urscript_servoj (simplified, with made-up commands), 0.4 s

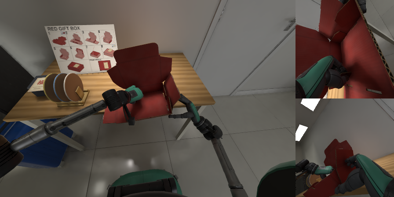R joints -11 11 12 102 131 -59 -55, 423 -173 835, 27 96 -7, 77 -17 62, 84, tips 15 1 126, 20 104 125, 4 96 125, -12 95 122, -28 96 106. L joints 54 36 -68 111 22 -54 6, 522 8 789, 45 14 -88, -48 87 -11, 0, tips 14 -40 123, 20 -52 125, 4 -51 124, -12 -50 120, -27 -52 109. Torso joints 203. Base. Camera 155 -11 1246, 63 -9 -77, -12 -99 2
right: servoj([-0.1961, 0.1950, 0.2143, 1.7778, 2.2831, -1.0252, -0.9527])
right: rq_move(33)
right: set_thumb([0.015, 0.001, 0.126])
right: set_index([0.020, 0.104, 0.125])
right: set_middle([0.004, 0.096, 0.125])
right: set_ring([-0.012, 0.095, 0.122])
right: set_little([-0.028, 0.096, 0.106])
left: servoj([0.9495, 0.6348, -1.1935, 1.9449, 0.3900, -0.9457, 0.1123])
left: rq_move(255)
left: set_thumb([0.014, -0.040, 0.123])
left: set_index([0.020, -0.052, 0.125])
left: set_middle([0.004, -0.051, 0.124])
left: set_ring([-0.012, -0.050, 0.120])
left: set_little([-0.027, -0.052, 0.109])
set_torso([0.203])
set_base([0.000, 0.000, 0.0000])

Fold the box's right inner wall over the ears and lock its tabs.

right: servoj([-0.2816, 0.3584, 0.1749, 2.0076, 2.0187, -0.7799, -0.8273])
right: rq_move(87)
right: set_thumb([0.015, 0.010, 0.126])
right: set_index([0.021, 0.094, 0.127])
right: set_middle([0.004, 0.092, 0.125])
right: set_ring([-0.012, 0.093, 0.122])
right: set_little([-0.028, 0.094, 0.107])
left: servoj([0.9433, 0.6277, -1.2053, 1.9197, 0.3930, -0.9348, 0.1073])
left: set_thumb([0.022, -0.079, 0.100])
left: set_index([0.019, -0.030, 0.114])
left: set_middle([0.005, -0.042, 0.118])
left: set_ring([-0.012, -0.047, 0.119])
set_base([0.000, 0.000, -0.0002])
